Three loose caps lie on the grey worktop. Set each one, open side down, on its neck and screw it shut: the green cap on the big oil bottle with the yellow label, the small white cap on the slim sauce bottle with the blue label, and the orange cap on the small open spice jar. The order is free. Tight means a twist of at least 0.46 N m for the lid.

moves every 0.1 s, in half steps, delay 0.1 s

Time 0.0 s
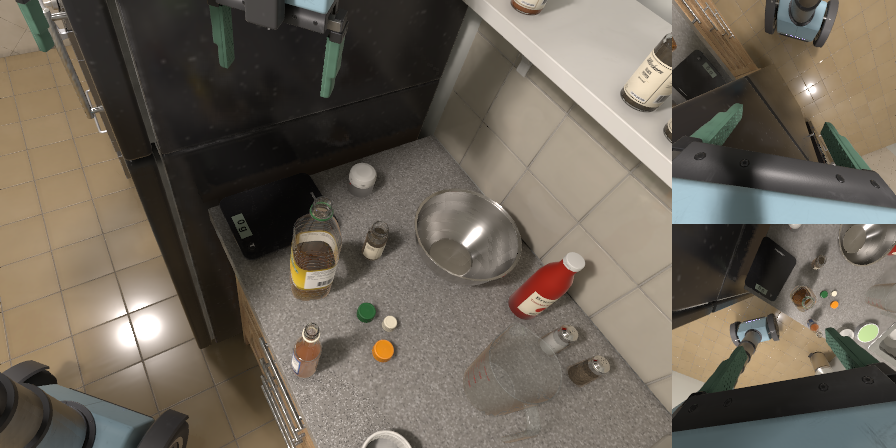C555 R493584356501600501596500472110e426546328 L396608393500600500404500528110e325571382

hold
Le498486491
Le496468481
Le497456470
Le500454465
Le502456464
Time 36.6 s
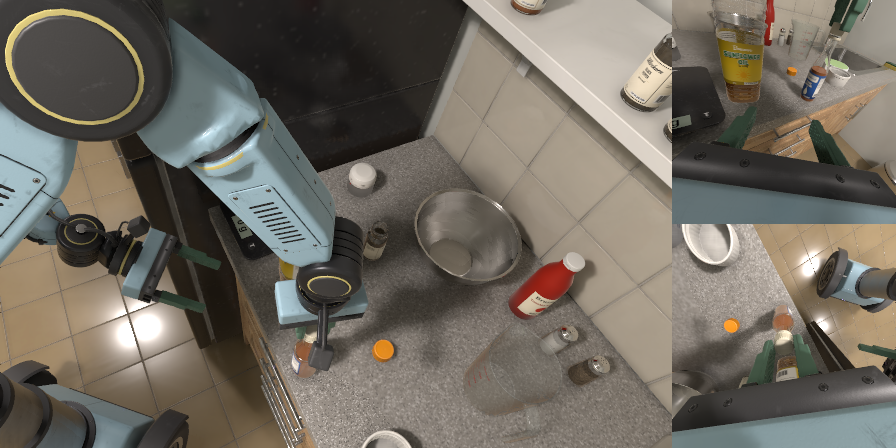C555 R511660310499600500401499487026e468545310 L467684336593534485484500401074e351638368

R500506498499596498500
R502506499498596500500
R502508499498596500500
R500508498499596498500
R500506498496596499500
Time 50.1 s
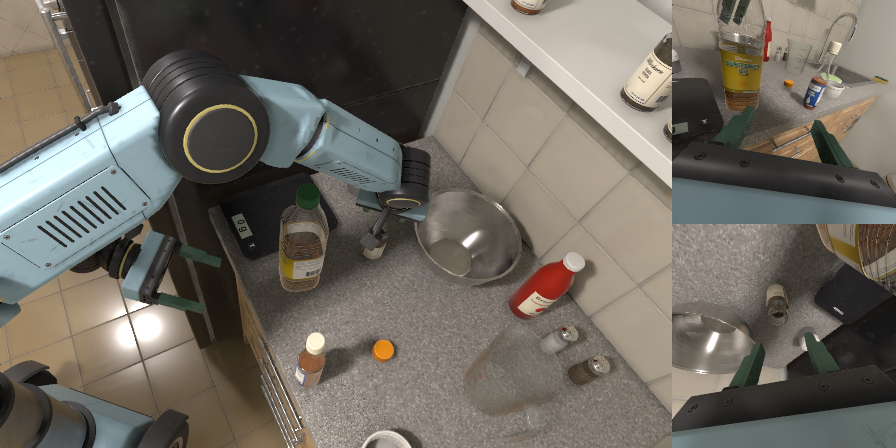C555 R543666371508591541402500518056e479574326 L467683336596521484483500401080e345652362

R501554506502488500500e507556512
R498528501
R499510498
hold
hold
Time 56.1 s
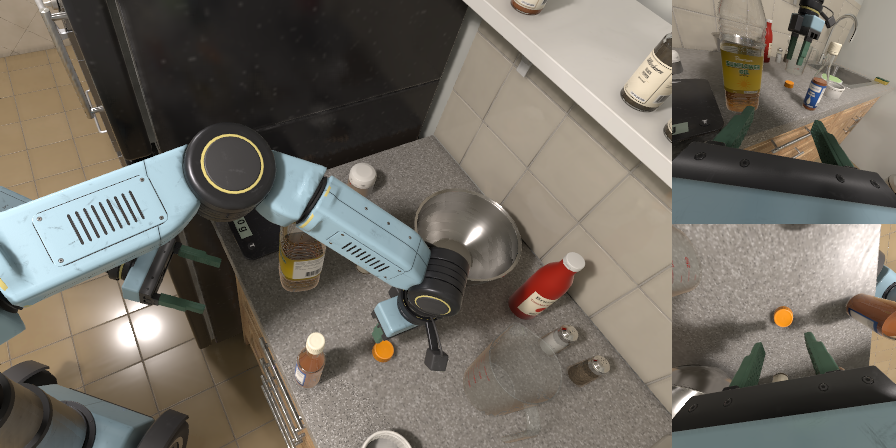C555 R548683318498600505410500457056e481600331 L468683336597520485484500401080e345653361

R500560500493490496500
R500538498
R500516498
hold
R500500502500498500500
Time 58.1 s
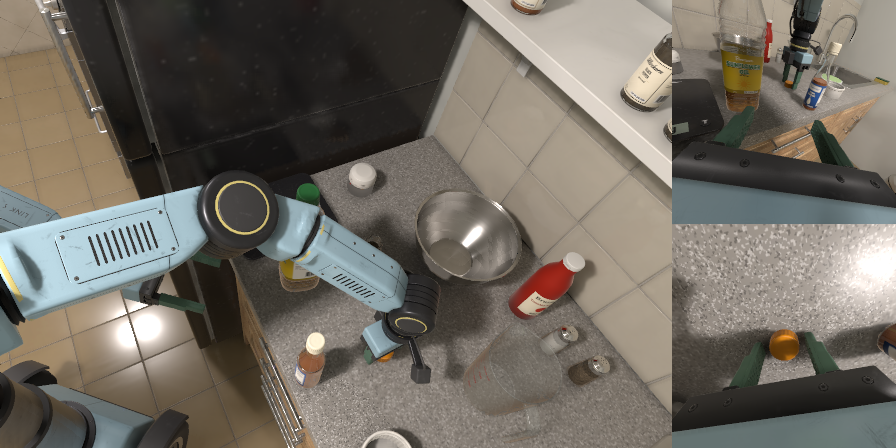C555 R548704318500600500413500451056e482616328 L467683336597520485484500401080e345653361

R500500500500500500460
R500500500500500500460
R500500500500500500462
R500496500
R500476500
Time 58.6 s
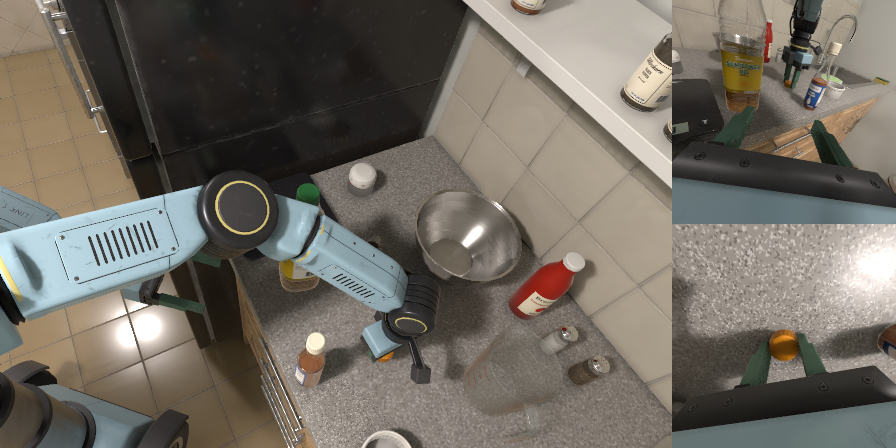C555 R548704318500600500413500451038e482616328 L467683336597520485484500401080e345653361

R499450504
R497426512498496500500
R497410524498492500500
R492412545500484502500
R489426565500478502500
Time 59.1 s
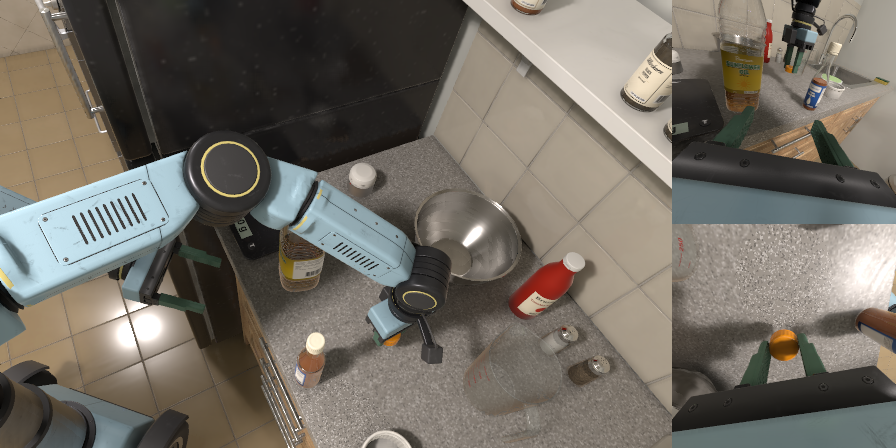C555 R547686322501600500415500447038e480605333 L468683336597520485484500401080e345653361

R487446583500472500500
R487464593500470500500
R485476599500468500500
R485484599500466500500
R487490593500468500500
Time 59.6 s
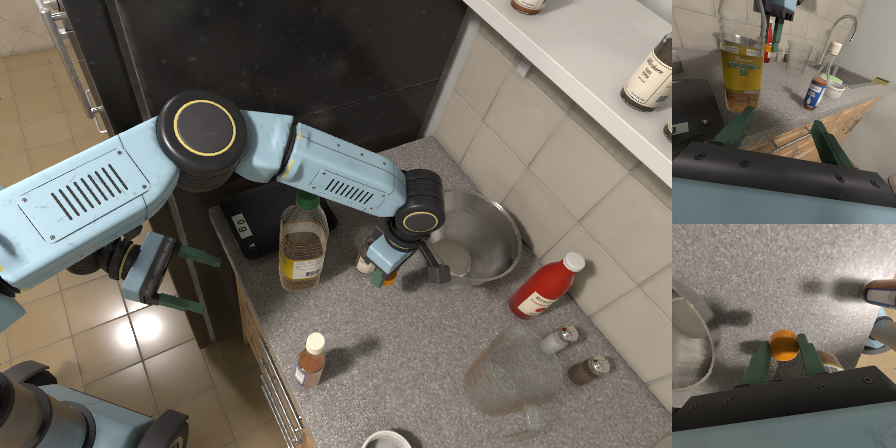C555 R544674346500600500433500426038e473598341 L468683336597520485484500401080e345653361

R487496583500472500500
R489504563500478500500 L500500500500502502500
R494510544502486500500
R499508522502494500500
hold
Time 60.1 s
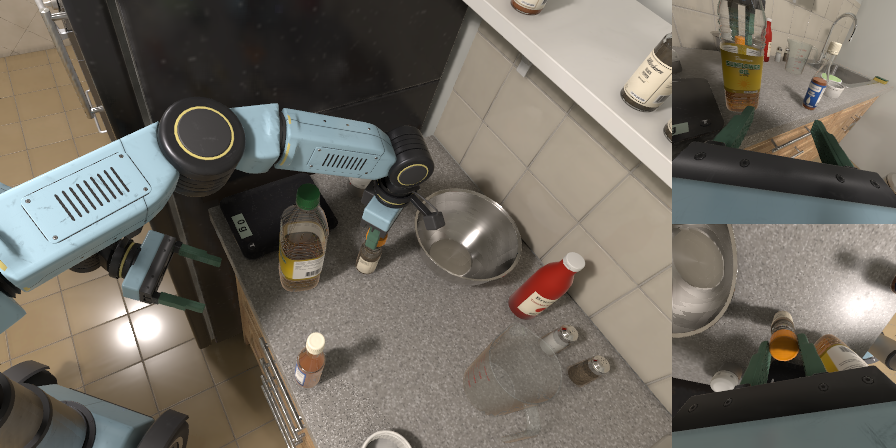C555 R541674363500600500449500414038e472602342 L467683336596521484483500401080e345652362

hold
hold
R500500502
hold
hold
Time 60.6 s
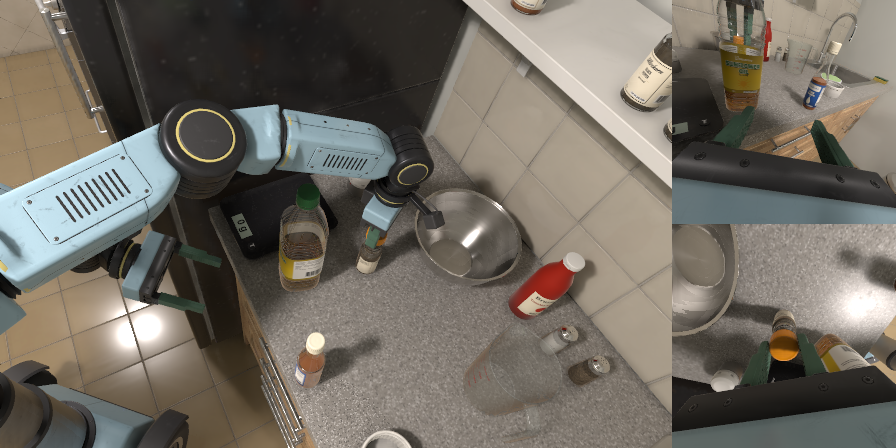C555 R541674364500600500449500414038e472603341 L467683336596521484483500401080e345652362

hold
R500508498
R502516499
R502518499
R500516498
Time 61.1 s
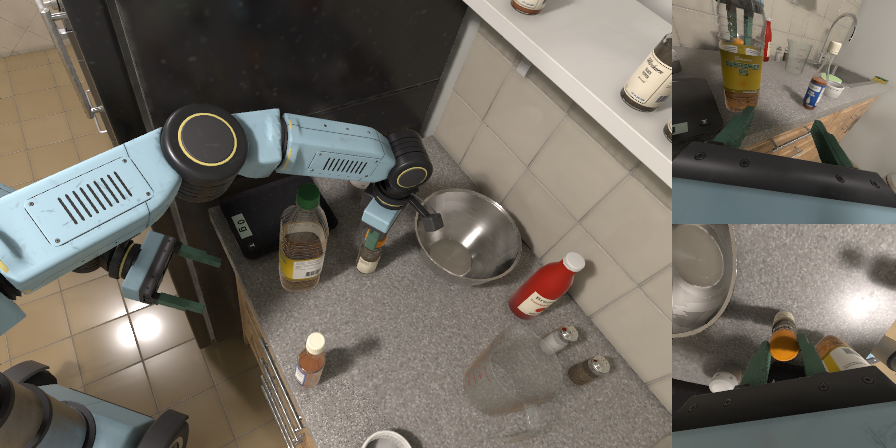C555 R541676364500600500449500414038e472604341 L467683336596521484483500401080e345652362

R500514498
R500512500
R500510500
R500510500
hold
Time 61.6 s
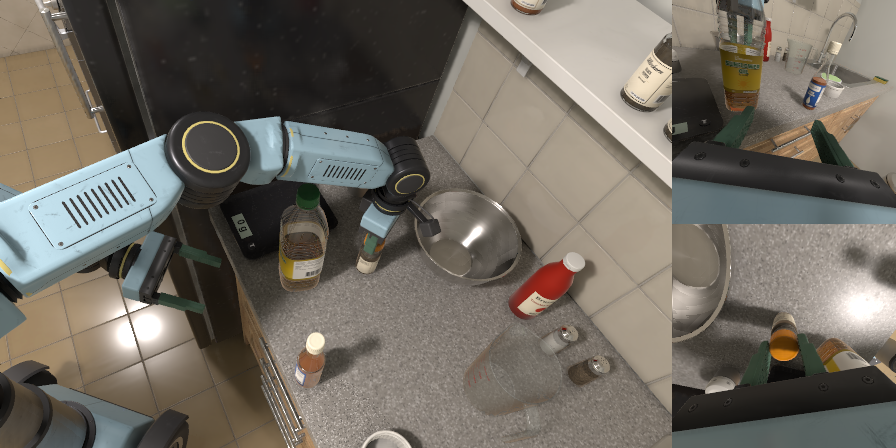C555 R541680363500600500449500414038e473606340 L468683336596521484483500401080e345652362

hold
R500500500
hold
R500502500
R500508500
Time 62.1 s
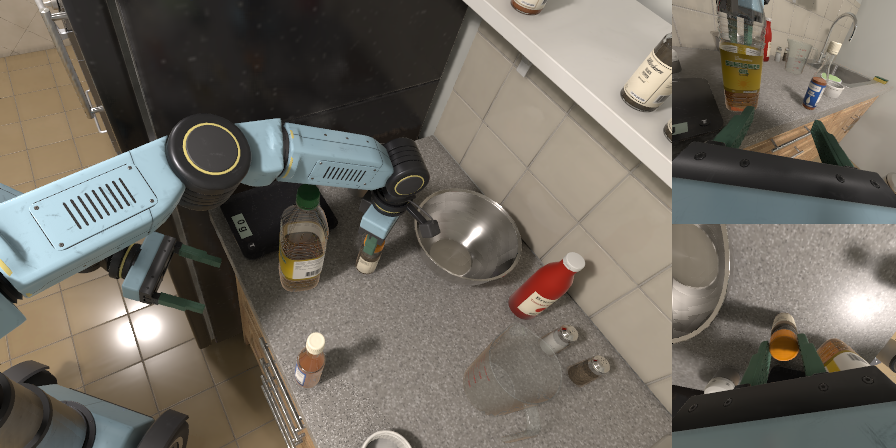C555 R541680363500600500449500414038e473607340 L467683336596521484483500401080e345652362

R500514500
R500514500
R500516500500506500500 L500502500
R502514500500538500500
R502512500500574500500
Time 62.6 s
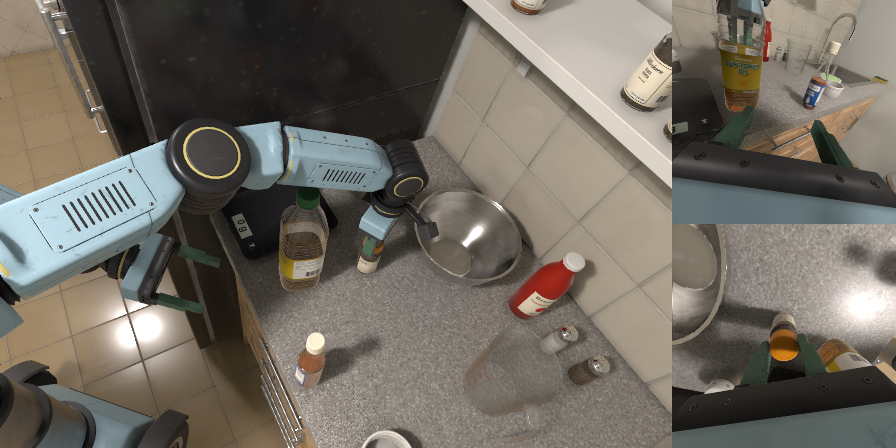C555 R541681363500600500445500416038e473608340 L467683336596521484483500401080e345652362

R500510500500592500500
R500510500499596498500
R500508500498596500500 L502500500
R502508500500596500500
R502510499500596498500
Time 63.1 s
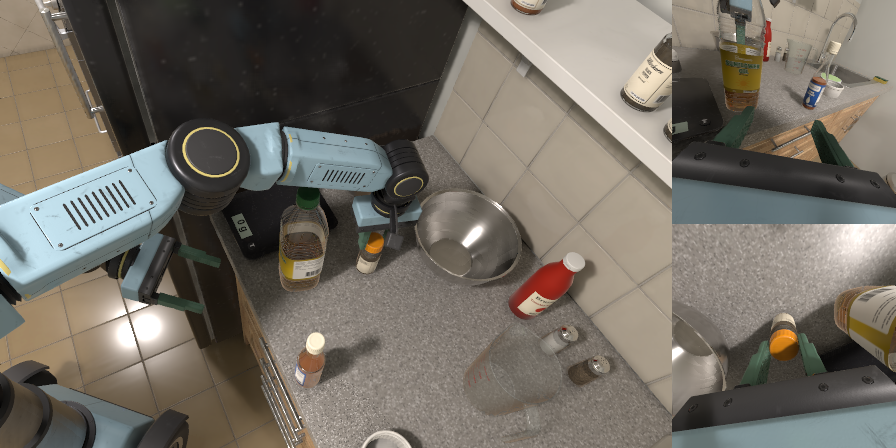C555 R541681363500600500401500486038e473608340 L467683336596521484483500401080e345652362

R502510500499596498500
R502508500498598500500
R502508499498596500500
R502508499499596498500
R502508499499596498500
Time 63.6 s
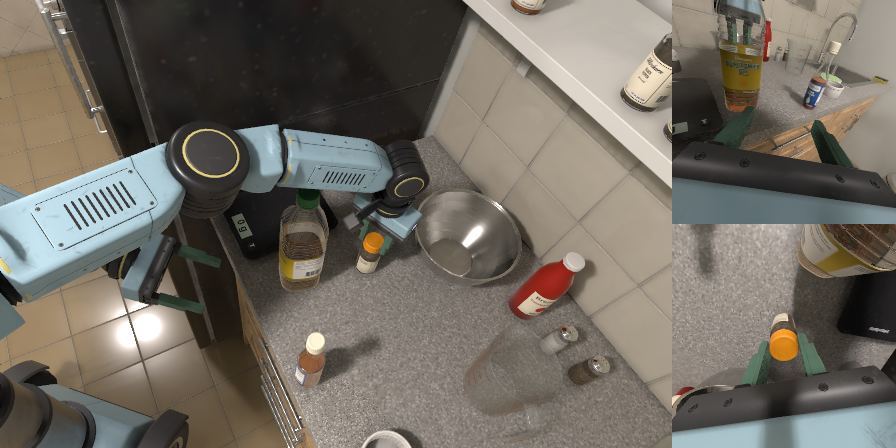C555 R541682364500600500427500568038e473609340 L467683336596521484483500401080e345652362

R502508499498596500500
R502508499498596500500
R500508498499596498500
R500510498499596498500
R502508499498582500500
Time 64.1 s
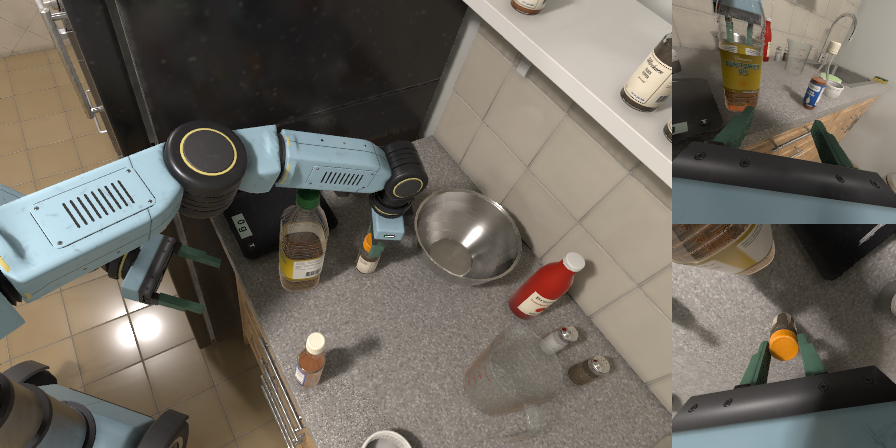C555 R541682364501600500507499600038e472610340 L467683336596521484483500401080e345652362

R502508499498562500500
R502508499498536500500
R500508498498514500500
hold
R500508498500502500500
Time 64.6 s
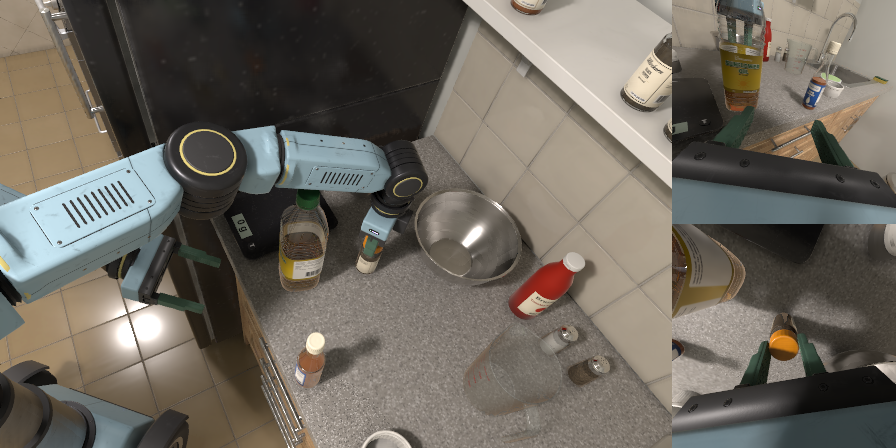C555 R541682364500600500544500590038e472611340 L467683336596521484483500401080e345652362

hold
hold
R500482498
R498462491498500501500
R484448472
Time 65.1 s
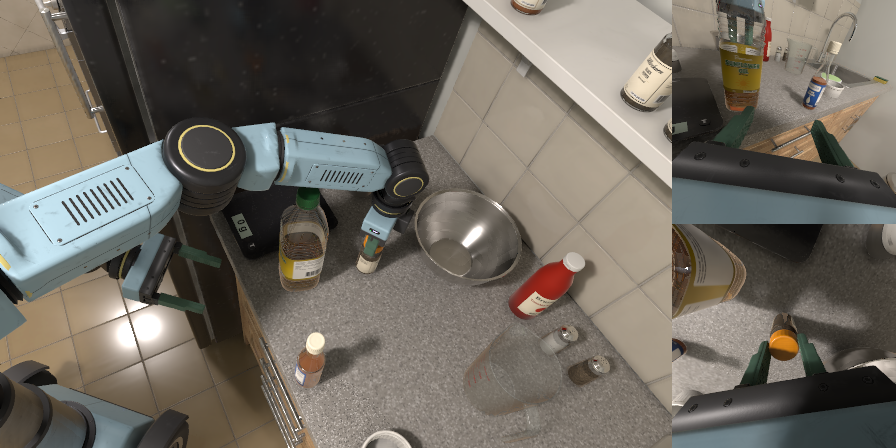C555 R541679363500600500544500590038e472610341 L468683336596521484483500401080e345652362

R468450445
R455464428
R452484417
R452496413
R450498413
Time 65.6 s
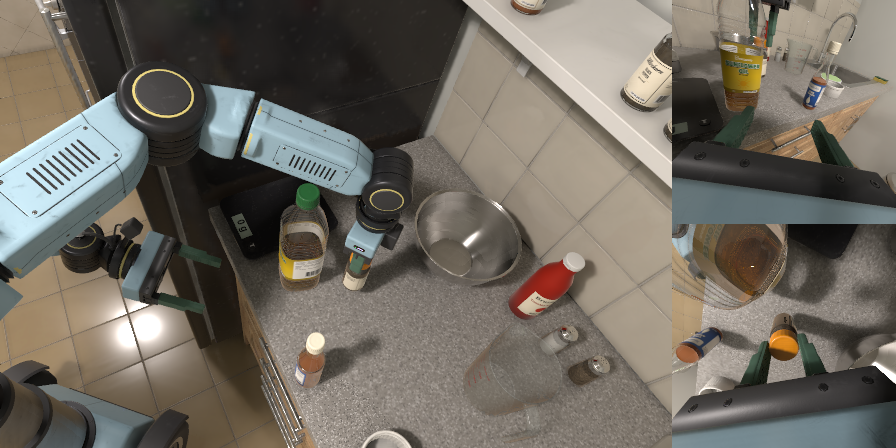C555 R531671346500600500544500590038e460598350 L467683336596521484483500401080e345652362

R443498417
R435498425
R421500449
R409500475
R402498498
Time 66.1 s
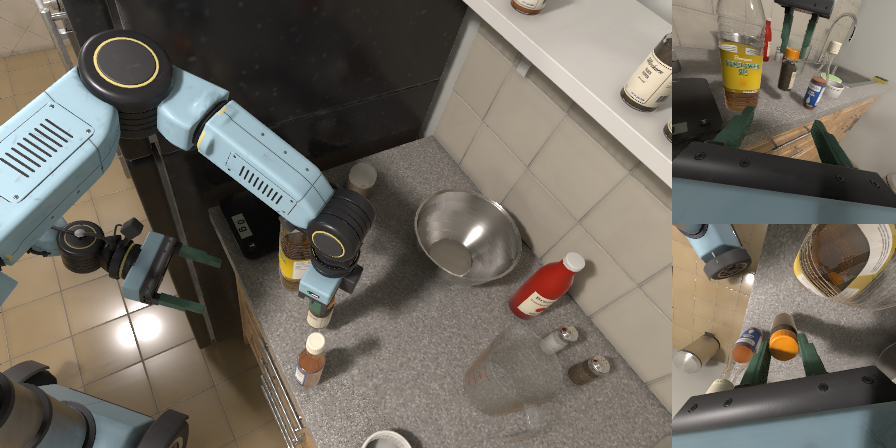C555 R513671328500600500544500590038e450593355 L468683336596521484483500401080e345652362

R402498514
R400500522
R402500523e409486514
R402500523e408470505
R403500521e417450495
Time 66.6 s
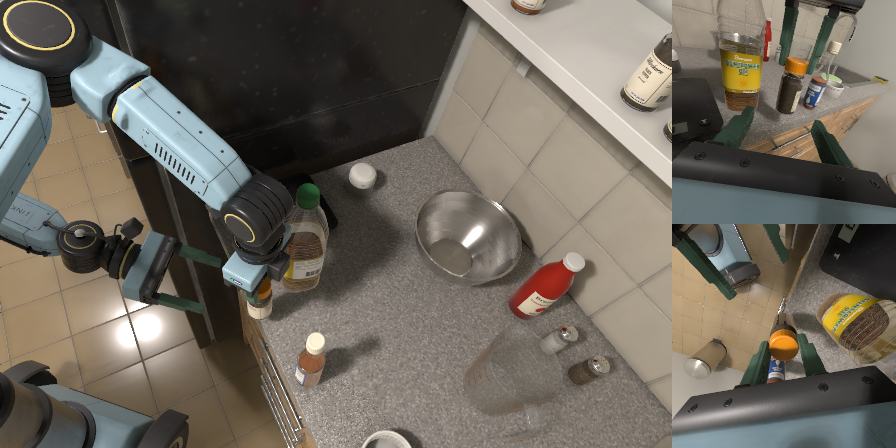C555 R487671332500600499544500590038e427589361 L467683336596521484483500401080e345652362

R410500518e434432485
R418498516e454416475
R434498511e474420471
R451498509e487438475
R472500506e495466485
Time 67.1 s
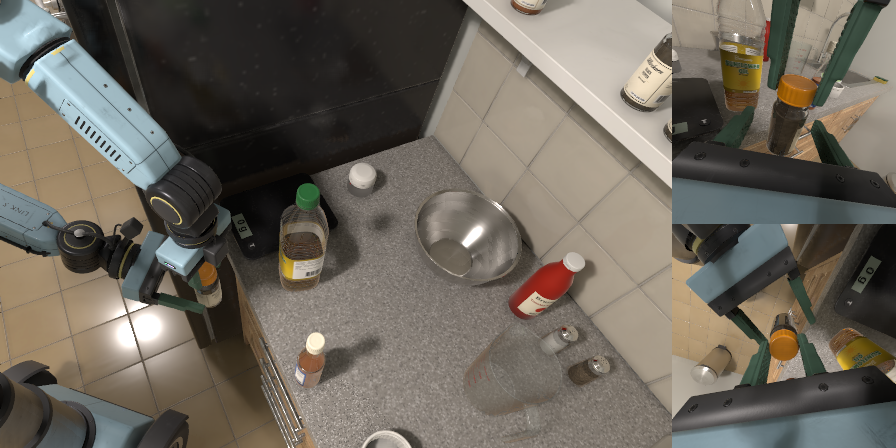C555 R465671336500600499544500590038e411571357 L467683336596521484483500401080e345652362

Re499488494
hold
hold
L500500500500500500460
L500500500500500500460
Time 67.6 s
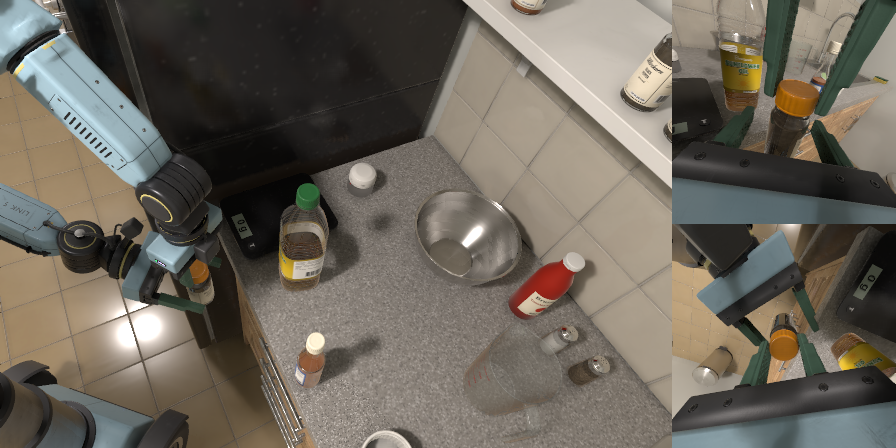C555 R463671337500600499544501590038e410567355 L467683336596521484483500401080e345652362

L500500500500500500460
L500500500500500500460
L500500500500500500460
L500500502500500500490
L500500502500500500490
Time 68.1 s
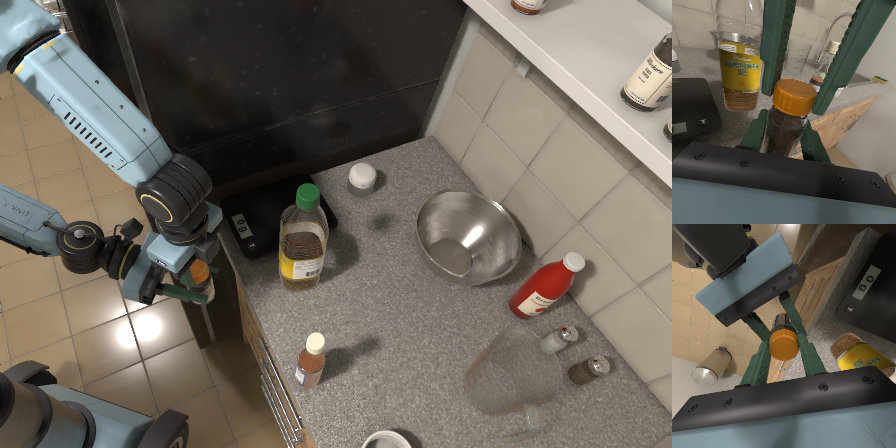C555 R463671337500600500544500590038e410567355 L467683335596521483483500401042e345652362

L499500504500500500490
hold
hold
hold
hold
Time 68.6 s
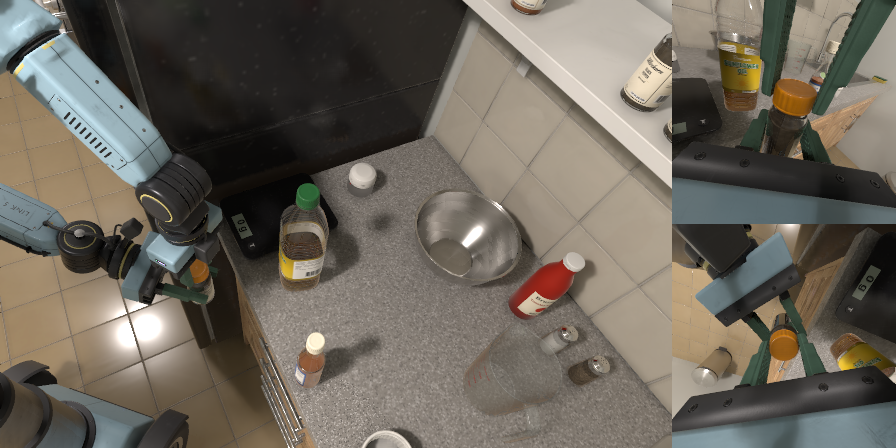C555 R463671337500600500544500590038e410567355 L467683335596521483483500401042e345652362

R499500498498546500500e530464484 L500500502
R499500498498592500500e537456480
R501500496498608500500 L502500500
R500500498498608500500e502502500 L500500500
R498498500498608500500
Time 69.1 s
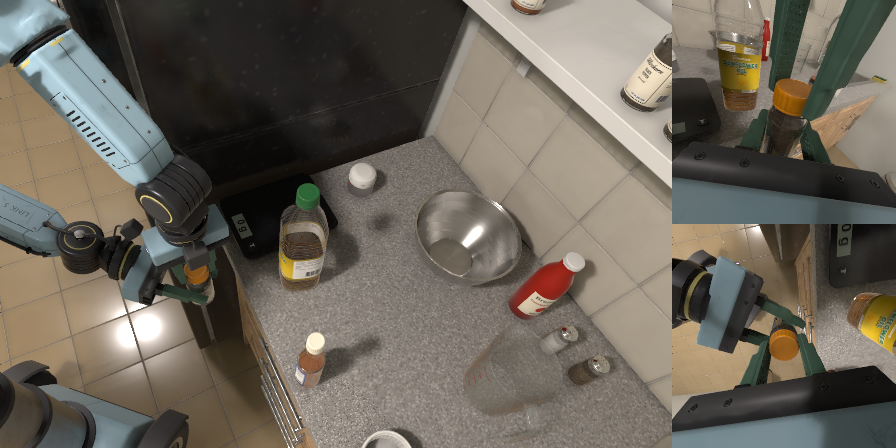C555 R463671337500600500589500546038e415562353 L467683335596521483483500401042e345652362

R498500500498610500500
R500500498498610500500e495506503
R500500500498606500500
R500500500500586500500
R500500500500564498500
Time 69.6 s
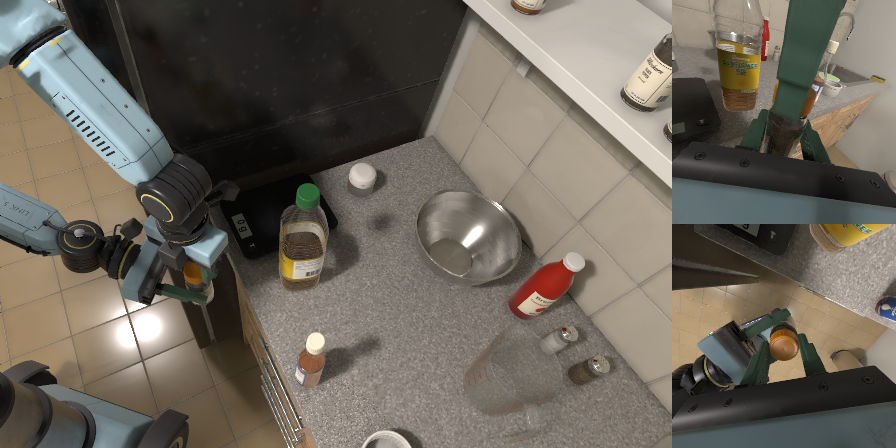C555 R463671337500600499588500452038e413563353 L467683335596521482482500402042e345652362

R500498498500538500500e502498499
R500498498500518500500 L502500500500494500500
hold
hold
L500500502500494500538
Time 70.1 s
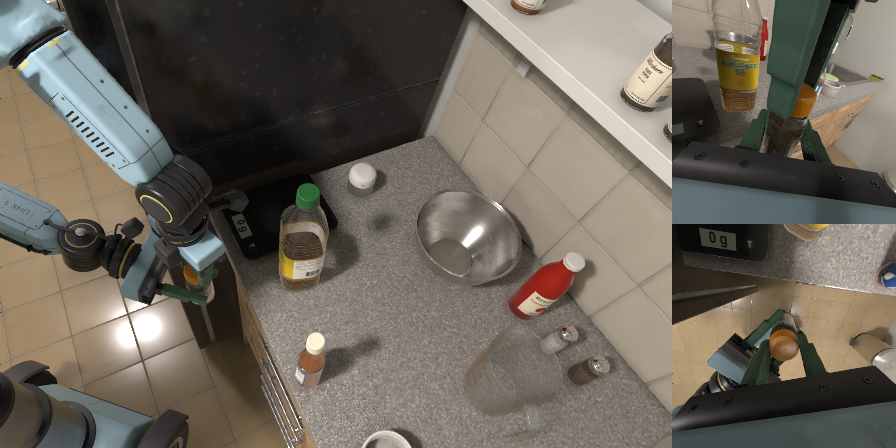C555 R463671336500600499576500435038e413563353 L467683335596521481481500402043e345652363

hold
R500500500
hold
hold
hold
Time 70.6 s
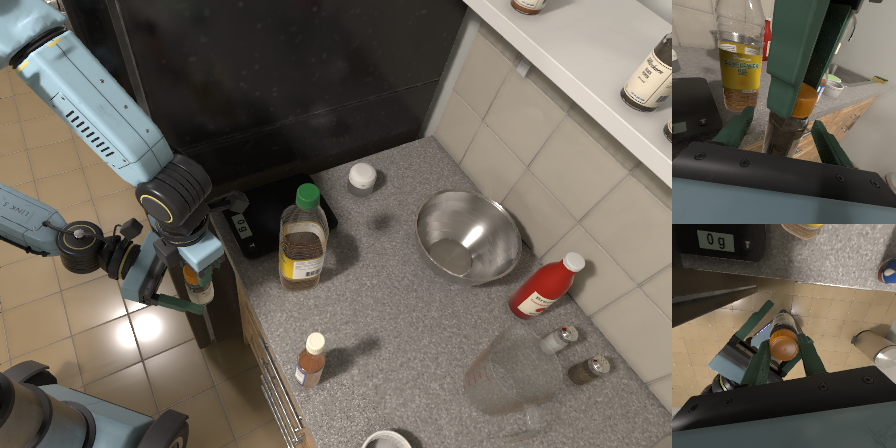C555 R463671336500600499574500433038e413563354 L467683335596521484483500401081e345652362

R504498499
R523498497
R547500492
R575500487500498500500
R595500481e591510496
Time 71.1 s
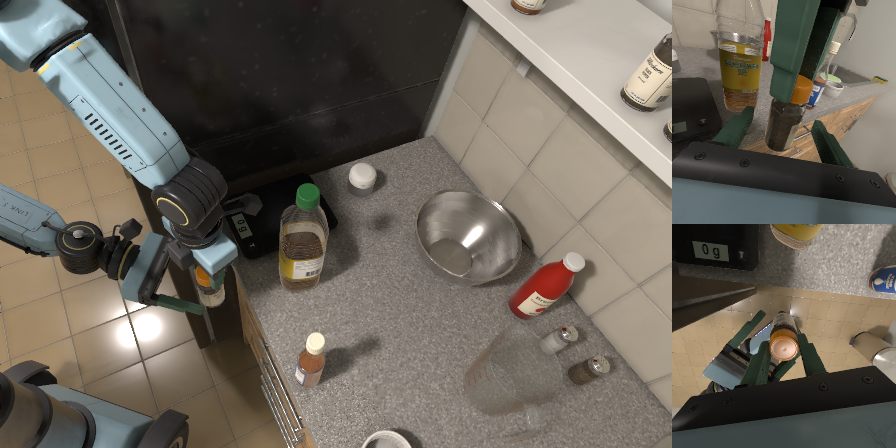C555 R470671335500600499574500433038e418564354 L467683335596521484483500401081e345652362

R602500478500496500500
R602500478500494498500
R599498480500494498500
R602498478500492498500
R602500478500492500500e582524476
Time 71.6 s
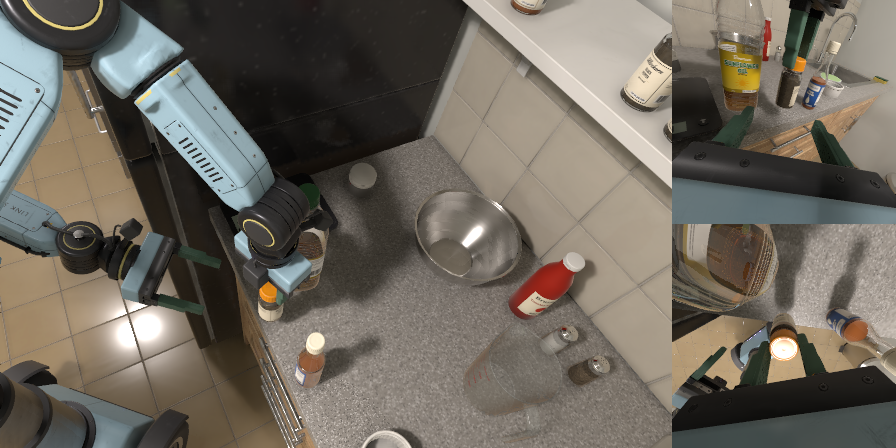C555 R497671330499600499577500437038e442569352 L467683335596521484484500401081e345652362

R601500480500492500500e578526473
R601500490500492498500e567532475
R597498508500492498500e559536477
R583498540500492498500e542538485
R568500569500490498500
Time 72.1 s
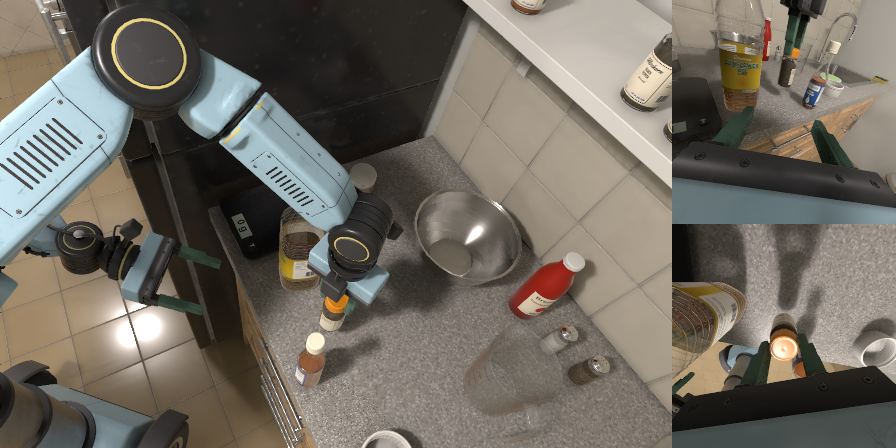C555 R524671328499600499582500443038e461577345 L467683335596521484484500401081e345652362

R551502588500490498500
R542500594500492500500
R539500595502492500500 L500500500
R540506593502492499500
R534520584502494499500
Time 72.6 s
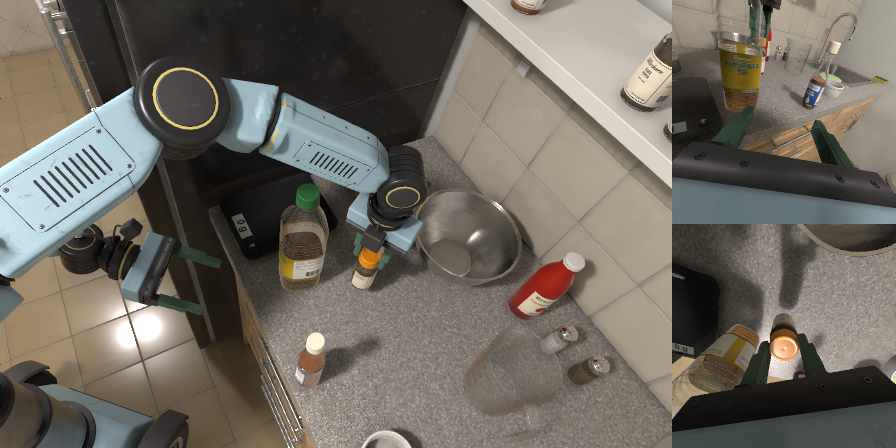C555 R538671352499600499587500450038e468590344 L467683335596521484484500401081e345652362

R525534567502494499500
R516544539
R507542516
R501530504
R500516502
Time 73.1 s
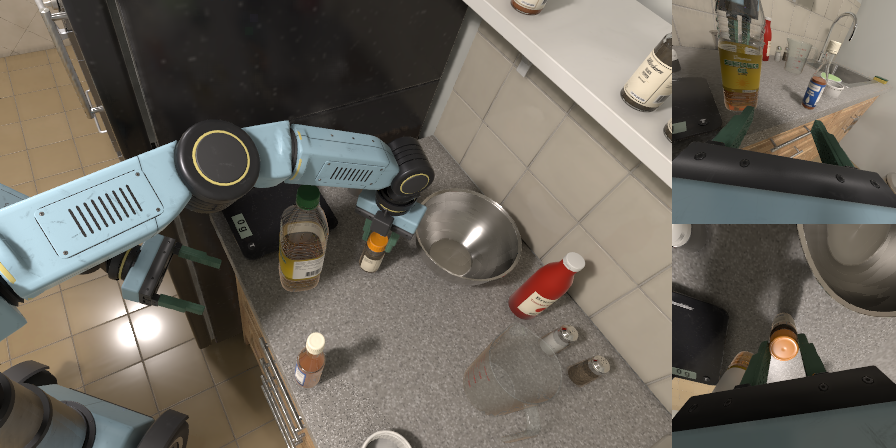C555 R543681364500600500588500453038e475606338 L467683335596521484484500401081e345652362

hold
hold
R500502500500500502528
hold
hold
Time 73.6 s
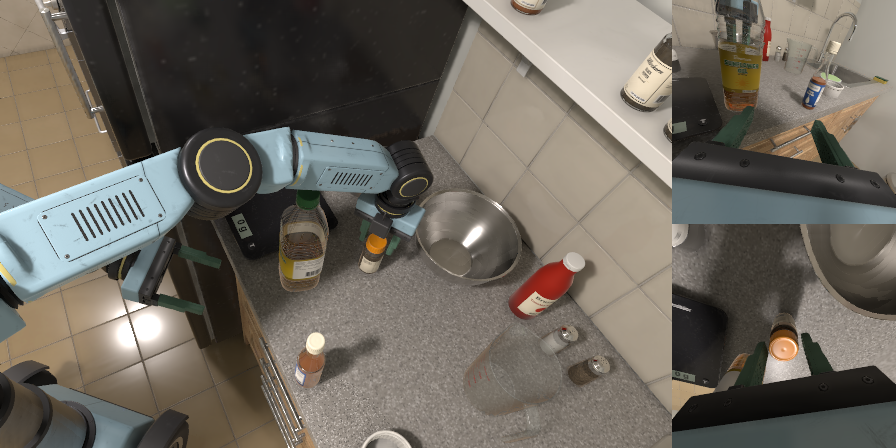C555 R543682364500600500588500453055e476608337 L467683335596521484484500401081e345652362

hold
R500494500
R500476500
R499454498
R496432493
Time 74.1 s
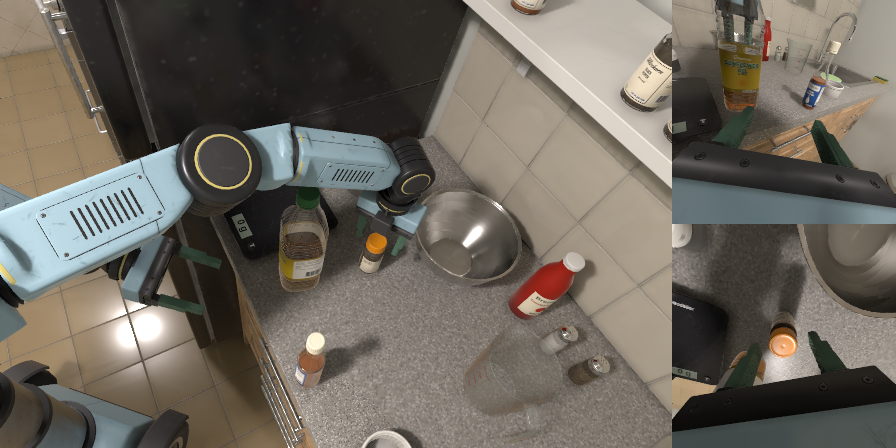C555 R543679364500600500588500453066e476606337 L467683335596521484483500401081e345652362

R495416485
R493408478
R494412474e480426506
R493432476
R494454482
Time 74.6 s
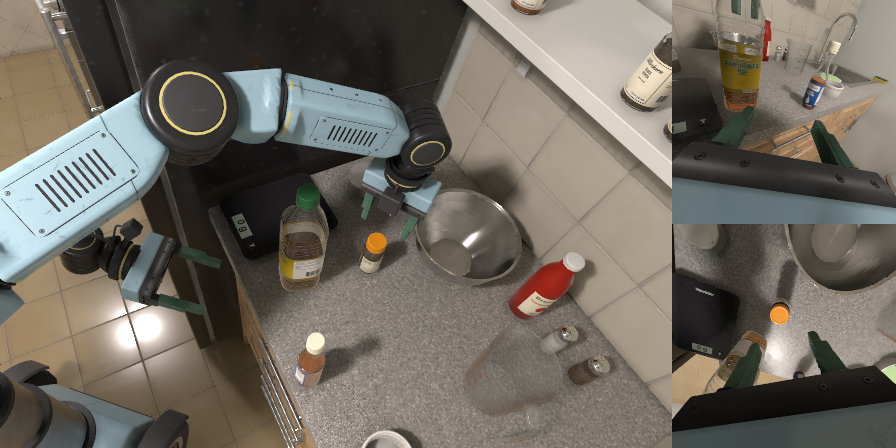C555 R541656358500600500588500453066e471588341 L467683335596521484483500401081e345652362

R498478489
hold
hold
hold
hold
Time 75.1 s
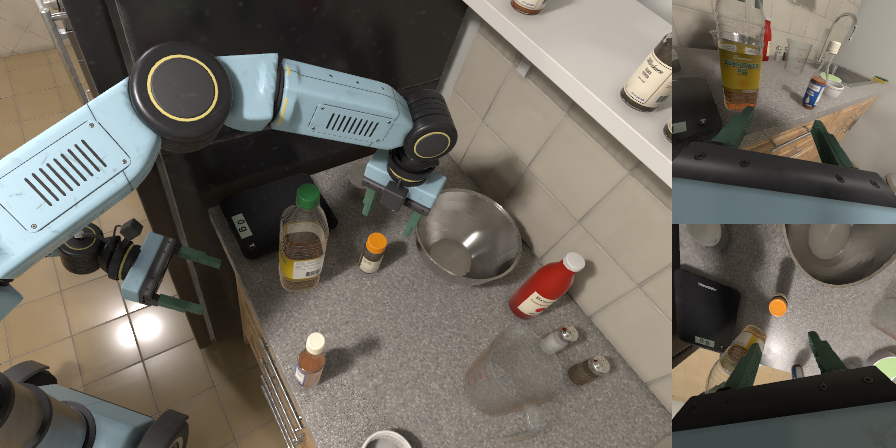C555 R541652357500600500588500453066e470584341 L467683335596521484483500401081e345652362

hold
hold
hold
hold
hold
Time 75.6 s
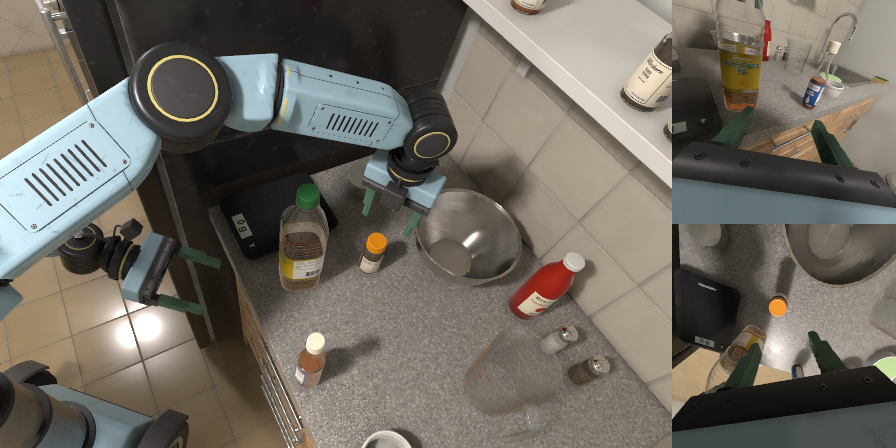C555 R541652357500600500588500453066e470584341 L467683335596521484483500401081e345652362

hold
hold
hold
hold
hold
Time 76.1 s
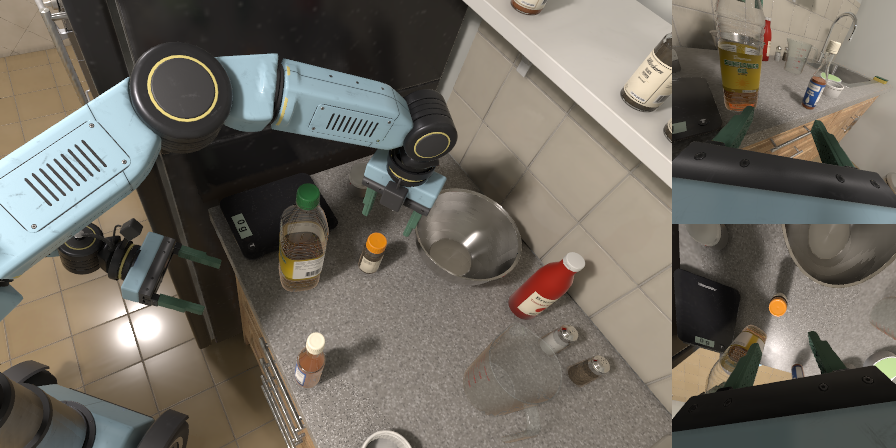C555 R541652357500600500588500453066e470584341 L467683335596521484483500401081e345652362

hold
hold
hold
hold
hold
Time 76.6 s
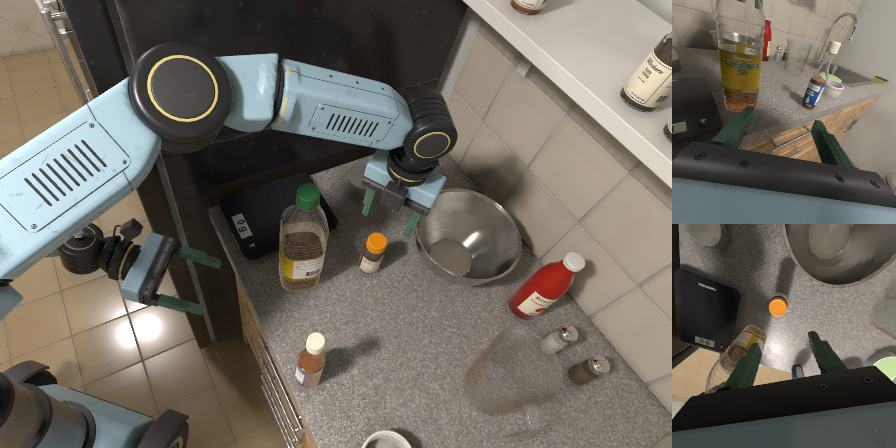C555 R541652357500600500588500453066e470584341 L467683335596521484483500401081e345652362

done
